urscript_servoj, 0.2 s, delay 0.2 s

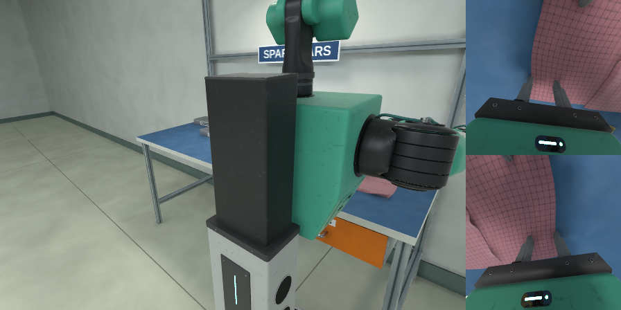R joints 78 12 -84 53 78 -85 -50, 755 -84 814, 0 0 -100, 100 2 0, 42. L joints 79 8 -86 49 79 -85 -47, 755 57 814, 0 0 -100, -100 -3 0, 42. Torso joints 581. Base. Camera -488 -314 1332, 67 65 -36, 69 -73 -5
servoj([1.3546, 0.2016, -1.4589, 0.9185, 1.3587, -1.4865, -0.8752]) # right
rq_move(157) # right
servoj([1.3717, 0.1379, -1.4939, 0.8605, 1.3832, -1.4799, -0.8199]) # left
rq_move(158) # left
set_torso([0.581])
set_base([0.000, 0.000, 0.0000])

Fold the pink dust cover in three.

servoj([1.3536, 0.2012, -1.4659, 0.9129, 1.3627, -1.4790, -0.8791]) # right
servoj([1.3673, 0.1346, -1.4945, 0.8529, 1.3813, -1.4749, -0.8237]) # left
